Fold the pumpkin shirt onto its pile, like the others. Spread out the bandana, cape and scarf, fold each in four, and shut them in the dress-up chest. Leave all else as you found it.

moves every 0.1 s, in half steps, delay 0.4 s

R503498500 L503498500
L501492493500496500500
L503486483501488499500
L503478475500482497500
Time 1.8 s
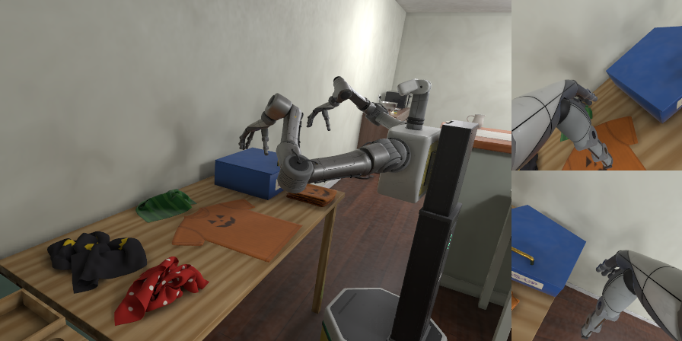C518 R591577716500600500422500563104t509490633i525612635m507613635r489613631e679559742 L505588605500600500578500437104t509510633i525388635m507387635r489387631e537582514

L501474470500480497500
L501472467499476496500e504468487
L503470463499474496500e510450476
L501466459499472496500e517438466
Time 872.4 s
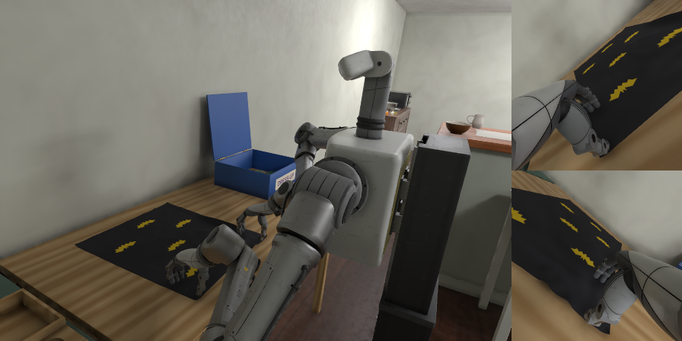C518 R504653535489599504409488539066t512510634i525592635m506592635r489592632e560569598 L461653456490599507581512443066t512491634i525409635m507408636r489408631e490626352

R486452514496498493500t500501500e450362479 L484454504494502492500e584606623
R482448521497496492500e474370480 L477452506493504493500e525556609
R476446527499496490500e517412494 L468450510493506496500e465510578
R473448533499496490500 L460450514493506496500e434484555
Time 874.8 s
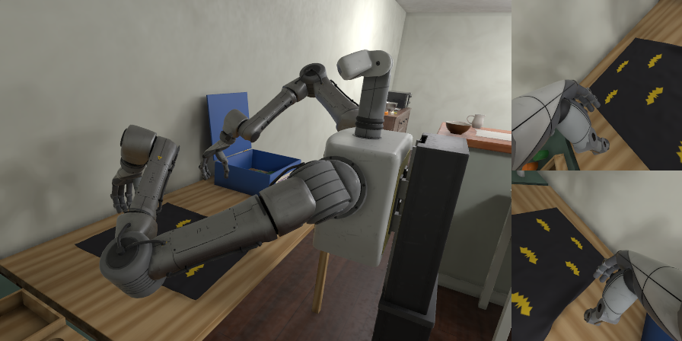C518 R465607568518598494405519526066t512510634i525592635m506592635r489592632e556510587 L415607478514598487571481432065t512490634i525409635m507408636r489408631e446595392

hold
hold
hold
R501498499
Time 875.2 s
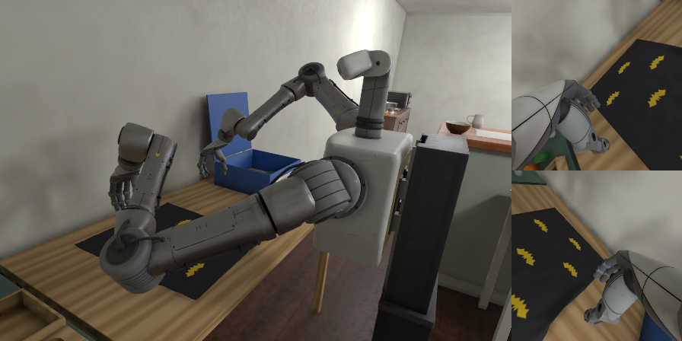C518 R464606568519598495405519526066t512510634i525592635m506592635r489592632e555510586 L414606479514598487571481432065t512490634i525409635m507408636r489408631e446594393

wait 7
R500510497t500499500i500501500m500501500r500501500 L503510500501498501500t500501500i500499501m500499500r500498500
R499522496500502503500t500498500i500502500m500502500r500503500 L503522500503496503500t500503500i500497501m500497500r500497500
R496534493501506507500 L503536500503494503500
R494542492503508508500 L503542500503492506500
R494552492503508508500t500499500 L504552501504492507500
R494558492503508508500 L504556501506490508500
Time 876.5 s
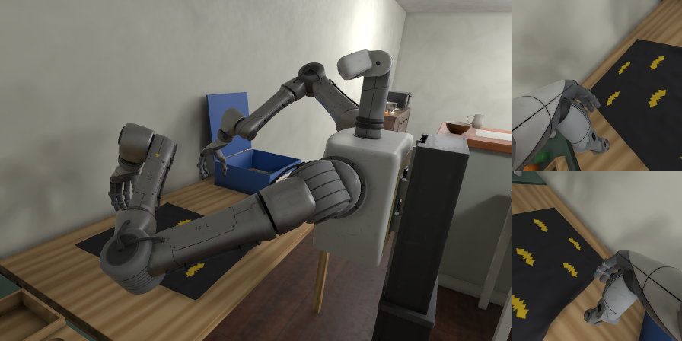C518 R464607568519598495405519526066t512510634i525592635m506592635r489592631e555510586 L414607479513598488572482433065t512490634i525408635m507408636r489408631e446595393

R496560490501508510500e482558513 L504560499506490508500
R497558492503510511500e483558511 L504560499507490507500
R499558493504510510500 L503560500506490506500
R500560494503508508500 L504560501504490507500
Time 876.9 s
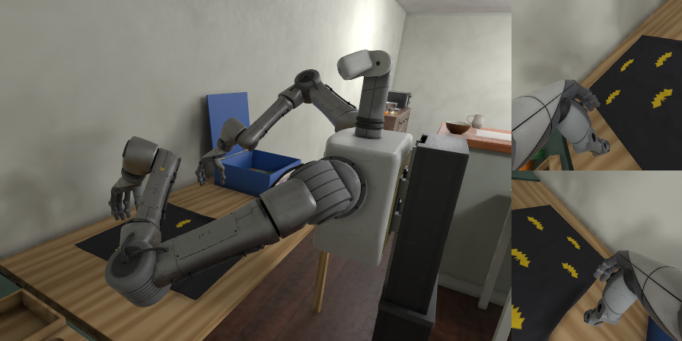C518 R462616567514599496406514531069t512508634i525594635m506594635r489595632e552518589 L414616479511599491576486436070t512492634i525406636m507406636r489405631e449601391

R499560496503508508500 L503560500504490507500
R500560497503508508500 L504560499504492507500
R501560496501508507500 L504558499504492507500
R501560496501506507500e484556499 L503558500504492507500
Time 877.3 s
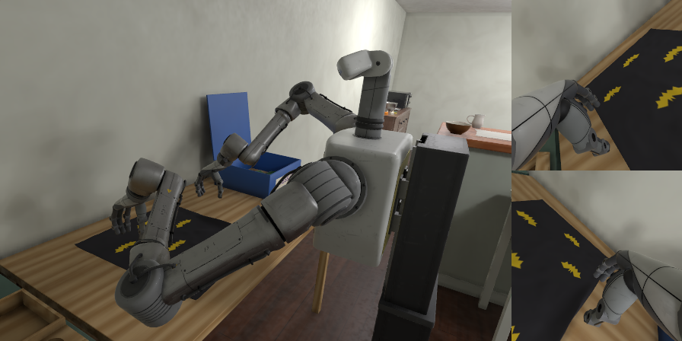C518 R460629566507600498408507538070t512508634i525594635m506594635r489595631e549529591 L414629480506600496581493442070t512492634i525406636m507406636r489405631e455610388

R501554496503504506500e486552497 L503556500
R501548499501504504500e492546500 L503550497501498501500
R504540499 L503538497501498501500
R501528499 L501528499
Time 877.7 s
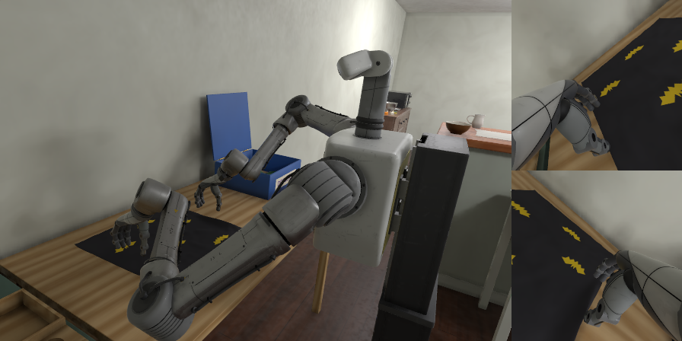C518 R460642565502600499410502543070t512508634i525594635m506594635r489595631e548543593 L414642480502600499585498447070t512492634i525406636m507406636r489405631e461617386

R501512499 L501514499
R503504500
Lt500497500m500501500r500503500
Rm500501500 Lt500493500i499503500m500503500r500505500
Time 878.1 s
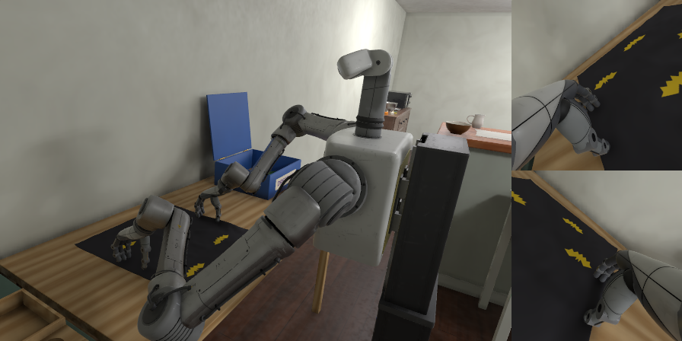C518 R460652565499600500411499546070t512508634i525594635m506594635r489595631e546552593 L414652480500600500586500449070t512492634i525406636m507406636r489405631e466622385

Lt500491500i499504500
Lt500495500i500502500m500501500r500501500
Rm501501500 L500504500t499503500i500497500m500498500r500495500
Lt499508499i500495499m500495500r500493500
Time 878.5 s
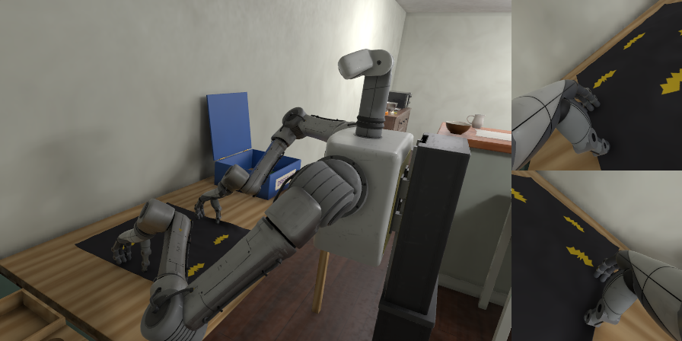C518 R460654565499600500411499546070t512508634i525594635m506594635r489595631e546554593 L414654480499600501586501449070t512492634i525406636m507406635r489406631e467623385

Lt499508499i500495499r500494500
Rm500501501 Lt499508499i500496499m499495500
Lt499505500i500498500
Lt499504500m499495501
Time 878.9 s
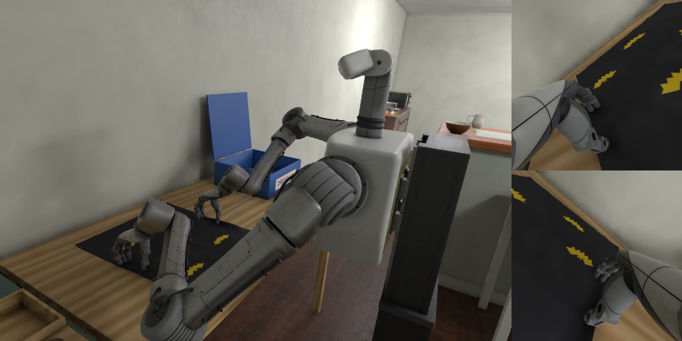C518 R460654565499600500411499546070t512508634i525594635m506594635r489595631e546554593 L414654480499600501586501449064t512488634i525408636m507407635r489408631e467623385

Li500501500
Rt500499499 Li500501500
Lm500495501
hold
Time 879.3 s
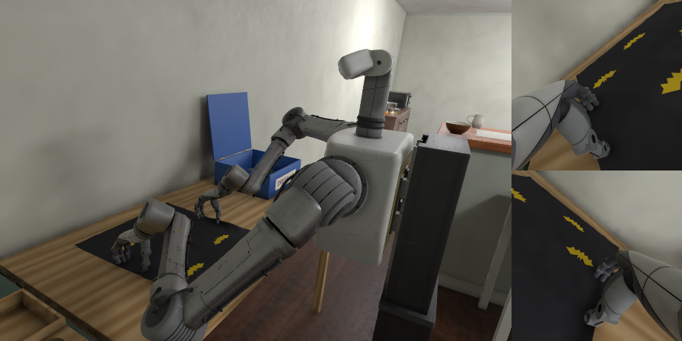C518 R460654565499600500411499546070t512508634i525594635m507594635r489595631e546554593 L414654480499600501586501449076t511495634i525402635m506404635r489403632e467623385

hold
Rt501505501i500496500m500497500r500497500 Lt501496500i500505500m500503500r500503500
Rt501507501i500495500m500495500r500495500 Lt501494500i500506500m500505500r500505500
Ri500495500 Li500506500
Ri500495500m500495500r500495500 Lt501494500i500506500m500505500r500505500
Rt501504500i500495500m500495500r500495500 Lt501494500i500506500m500505500r500505500
Rt501504500i500495500m500495500r500495500 Lt501494500i500505500r500505500
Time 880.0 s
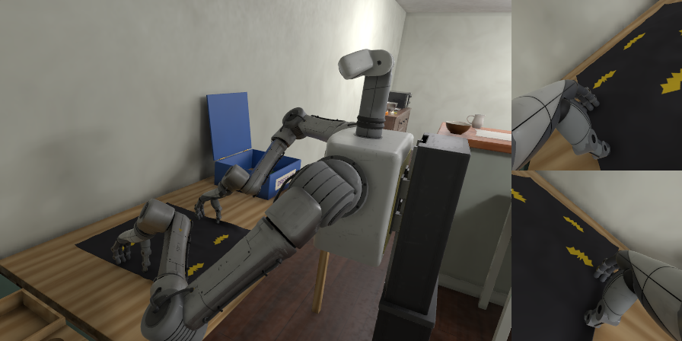C518 R460654565498600500411498546067t512509634i525591635m507593635r489593631e546554593 L414654480499600501586501449074t511495634i525406635m506404635r489404631e467623385

Rt501504500i500495500m500495500r500495500 Lt501494500i500505500m500505500r500505500
Rt501505500i500495500m500495500r500495500 Lt501495500i500505500r500505500
Ri500495500m500495500r500495500 Lt501495500i500505500m500504500r500505500
Rt501505500i500495500m500495500r500495500 Lt501495500i500505500m500504500r500505500
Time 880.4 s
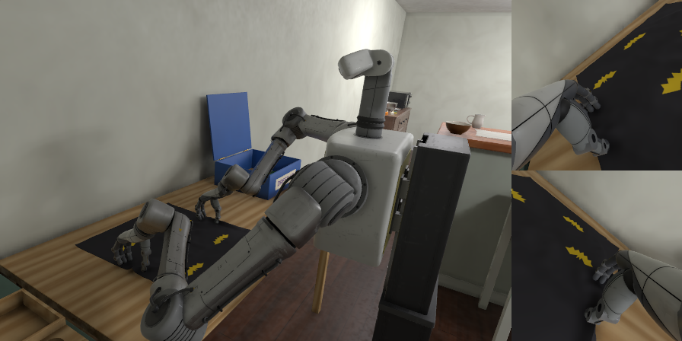C518 R460654565499600500411499546058t512512634i525585635m507588635r489587632e546554593 L414654480499600501586501449063t512490633i525413635m506410635r489411631e467623385

Rt501505500i500495500m500495500r500495500 Lm500504500r500505500
Rt501505500i500495500m500495500r500495500 Lt501495500i500504500m500504500r500505500
Rt501505500i500495500m500496500r500495500 Li500504500m500504500r500505500
Rt501505500i500495500m500495500r500494500 Lt501495500i500504500m500504500r500505500
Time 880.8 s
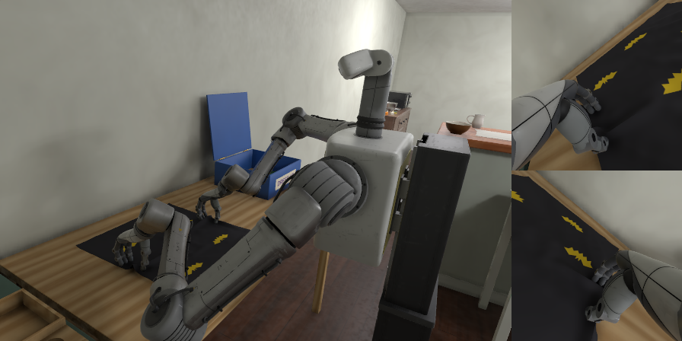C518 R460654565499600500411499546049t513515634i525579635m507582635r489581632e546554593 L414654480499600501586501449054t513486633i525418635m506414635r489417632e467623386

Rt501505500i500495500m500496500r500494500 Li500504500m500504500r500506500
Rt501505500i500495500m500496500r500494500 Lt501496500i500504500m500504500r500506500
Rt501506500i500494500m500495500r500494500 Lt501496500i500504500m500504500r500506500
Rt501506500i500494500r500494500 Li500504500m500504500r500506500
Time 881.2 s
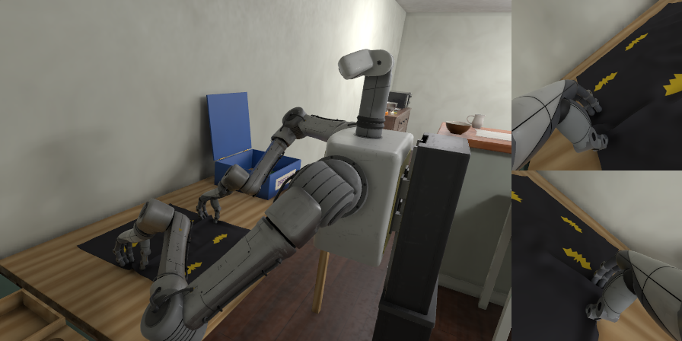C518 R460654565499600500411499546040t513519634i525573636m507577635r489574632e546554593 L414654480499600501586501449046t513482633i525422635m506419635r489423632e467623386

Rt501506500i500494500m500495500r500494500 Lt501496500i500505500m500504500r500506500
Rt501506500i500494500m500495500r500494500 Lt501496501i500505500m500504501r500506500
Rt501506500i500494500m500495500r500494500 Lt501496501i500505500m500504501r500506500
Rt501506500i500493500m500495500r500494500 Lt501495500i500505500m500504500r500506500
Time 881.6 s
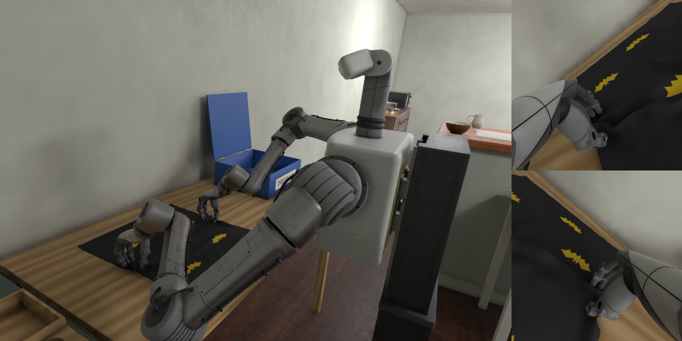C518 R460654565499600500411499546030t514523634i525567636m507571635r489566632e546554593 L414654480499600501586501449038t514479634i525426635m506424635r489431632e467623386

Rt501506500i499493499m500495500r500494500 Lt501494500i500505500m500505500r500506500
Rt501506500i499493499m500495500r500494500 Lt501493500i500505500m500505500r500506500
Rt501506500i500494499m500495500 Lt501494500i500505500m500505500r500506500
Rt501507500m500495500r500497499 Lt501493500i500505500m500505500r500506499
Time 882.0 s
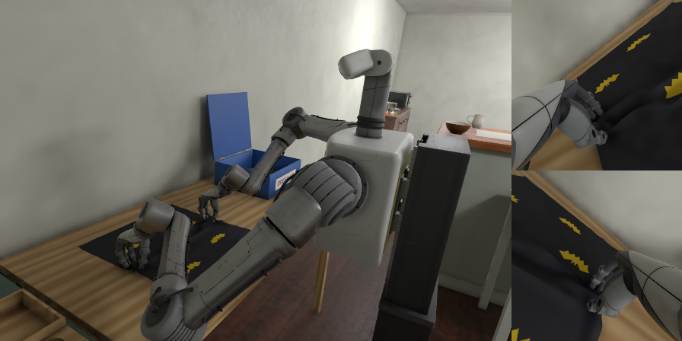C518 R460654565499600500411499546018t515529634i525560636m507565635r489559632e546554593 L414654480499600501586501449030t514476634i525431635m506429636r489439632e467623385

R500504500t501507500m500495500 Lt501493500i500506500m500505500
Rt501508500m500495500 Lt501493500i500506500m500505500
Rt501504500m500495500 Lt501492500i500506500m500505500
Rt501512497i498496499m500497499 Lt501492499i500506499m500505500
